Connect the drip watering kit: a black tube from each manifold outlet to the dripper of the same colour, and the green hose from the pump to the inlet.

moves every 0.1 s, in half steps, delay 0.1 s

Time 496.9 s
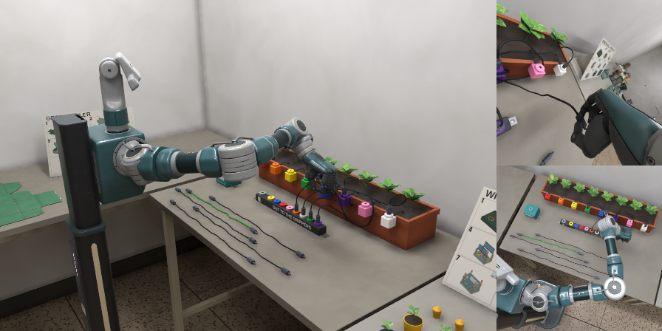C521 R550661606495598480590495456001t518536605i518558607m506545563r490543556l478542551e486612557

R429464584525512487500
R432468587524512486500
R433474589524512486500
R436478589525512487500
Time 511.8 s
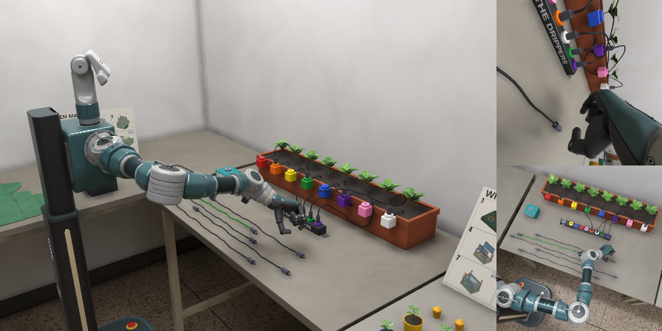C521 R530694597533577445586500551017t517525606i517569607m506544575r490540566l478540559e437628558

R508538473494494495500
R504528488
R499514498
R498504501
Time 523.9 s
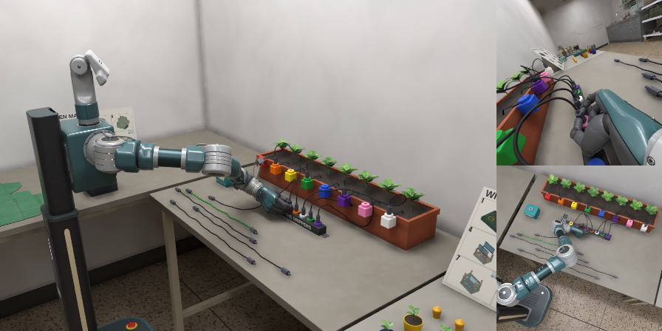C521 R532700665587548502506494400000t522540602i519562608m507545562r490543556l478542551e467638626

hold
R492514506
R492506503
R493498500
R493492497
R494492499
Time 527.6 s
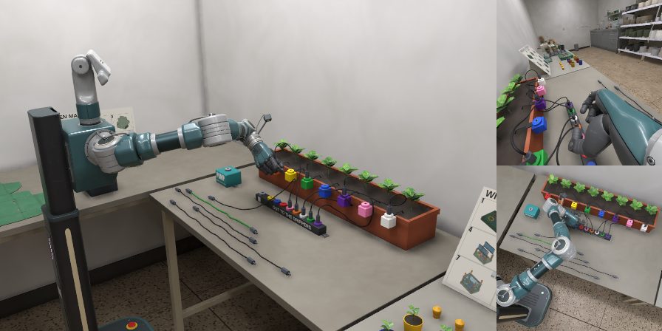C521 R525666670570570491493495400016t517525606i518570607m507543574r490540566l478539559e466612628

B527528502
B520521501
hold
hold
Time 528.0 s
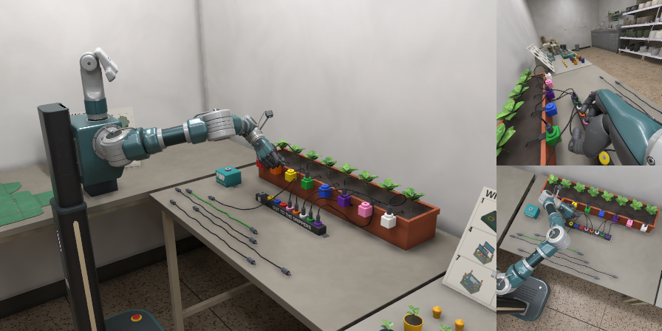C521 R527666687570571491493494400016t517525606i518570607m507543574r490540566l478539559e468612643

hold
hold
R500502510500500500500
hold
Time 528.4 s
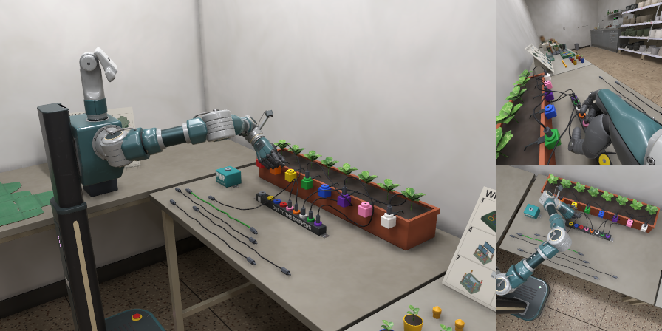C521 R527666683570570491493495400016t517525606i518570607m507543574r490540566l478539559e468612641

hold
hold
hold
hold
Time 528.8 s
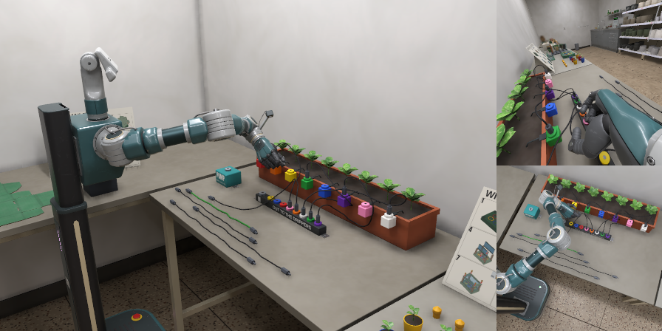C521 R527666685570571491493495400016t517525606i518570607m507543574r490540566l478539559e468612642

R483502504500504507500e498494511
R470508509502508513500e497488520
R454512515503514522500e494486526
R443516516504518529500e493484532
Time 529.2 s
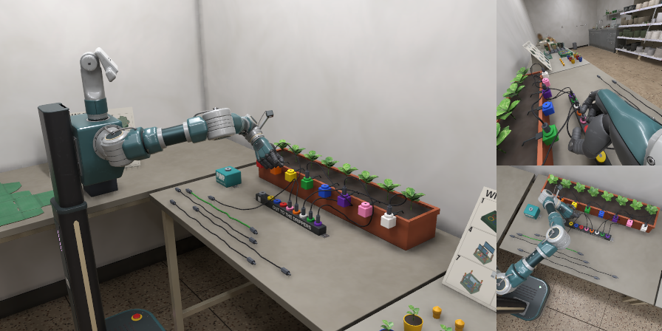C521 R525667685567574490491495401016t517525606i518570607m507543574r490540566l478539559e468611644

R433518520505522538500e491484536
R426520520508524543500e491482536
R422522521511526544500e492488530
R422522521514526544500e496496525
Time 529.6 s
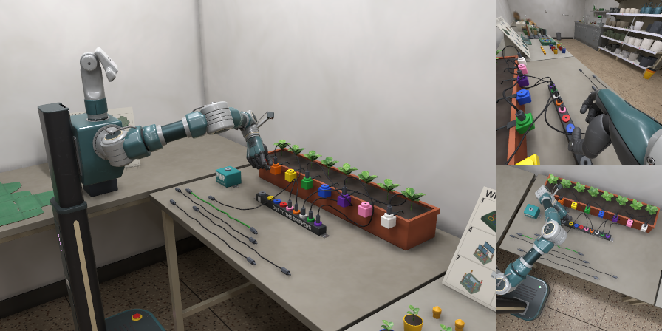C521 R512672689546588485478495403016t517525606i518570607m507543574r490540566l478539559e466608650

R420524522514526544500e498504514
R423524522517526545500e503516505
R422526521520526542500
R422526521522528541500
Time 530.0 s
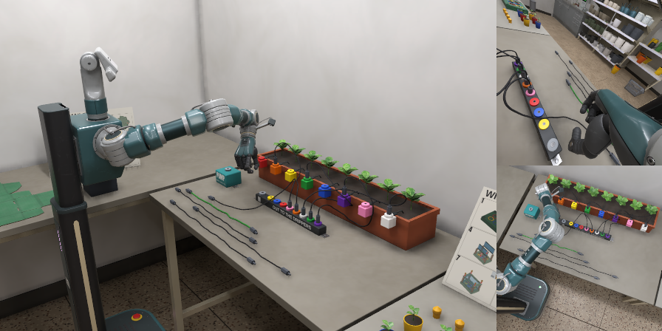C521 R495677694516598490462497408016t517525606i518570607m507543574r490540566l478539559e466607653

R422526521523526543500
R422526521524526542500
R422528521528526539500
R421528519528526536500
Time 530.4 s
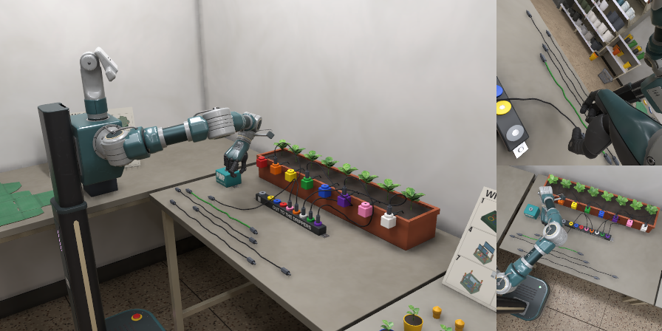C521 R479682700487599506446498416016t517525606i518570607m507543574r490540566l478539559e468614648

R423530520531526537500
R425536519531524537500
R431542517531524534500
R440548515531524530500
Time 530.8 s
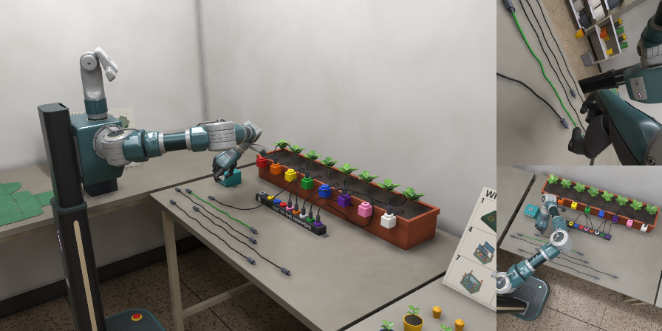C521 R463688705466589529432499426016t517525606i518570607m507543574r490540566l478539559e470622639

R454550511526520523500
R466552507520514515500
R479544505513508508500
R490534502
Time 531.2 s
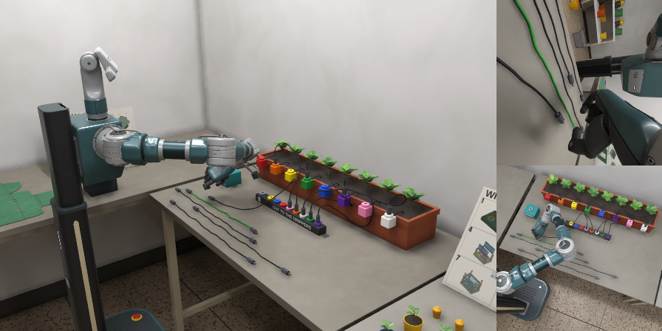C521 R453697708458576549423499436016t517525606i518570607m507543574r490540566l478539559e469632631

R496518501
R497506500
hold
hold
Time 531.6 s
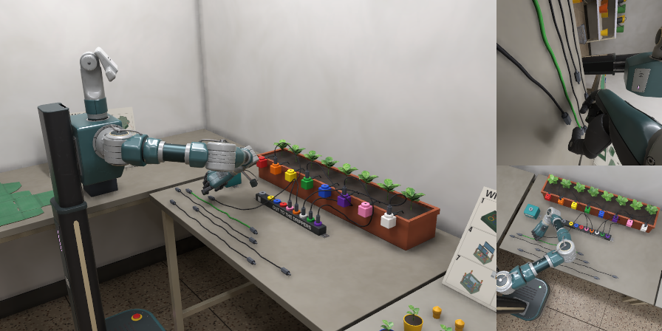C521 R452702709458574552422500437016t517525606i518570607m507543574r490540566l478539559e469635630

hold
hold
R497500500
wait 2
R496512501495498503500
R494524502493496507500
R494532502493496507500
R496530501496498505500
